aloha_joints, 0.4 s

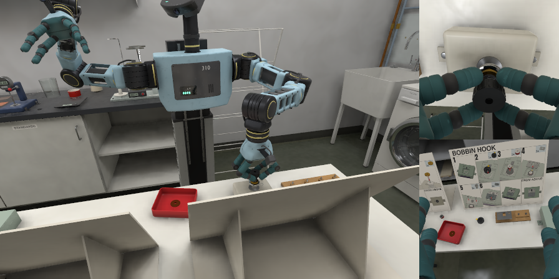R joints 97 120 -33 129 -66 81 -62, 316 -404 445, 86 1 -51, -7 -99 -14, 112, tips 19 -66 131, 19 66 131, -19 66 131, -19 -66 131. L joints 80 20 -78 76 -101 96 -36, 533 73 76, 0 0 -100, -2 -100 0, 10, tips 19 13 109, 19 -13 109, -19 -13 109, -19 13 109. Torso joints 676. Base. Camera 1021 -173 485, -87 20 -46, 25 97 -4
[1.395, 0.352, -1.367, 1.332, -1.765, 1.668, -0.632, 0.09, 0.019, 0.013, 0.109, 0.019, -0.013, 0.109, -0.019, -0.013, 0.109, -0.019, 0.013, 0.109, 1.688, 2.093, -0.583, 2.249, -1.155, 1.418, -1.079, 1.00, 0.019, -0.066, 0.131, 0.019, 0.066, 0.131, -0.019, 0.066, 0.131, -0.019, -0.066, 0.131, 0.676, 0.000, 0.000, 0.000]

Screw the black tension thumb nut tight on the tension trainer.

[1.367, 0.344, -1.327, 1.332, -1.803, 1.696, 0.331, 0.09, 0.019, 0.014, 0.109, 0.019, -0.013, 0.109, -0.019, -0.013, 0.109, -0.019, 0.013, 0.109, 1.688, 2.093, -0.583, 2.249, -1.155, 1.418, -1.079, 1.00, 0.019, -0.066, 0.131, 0.019, 0.066, 0.131, -0.019, 0.066, 0.131, -0.019, -0.066, 0.131, 0.676, 0.000, 0.000, 0.000]
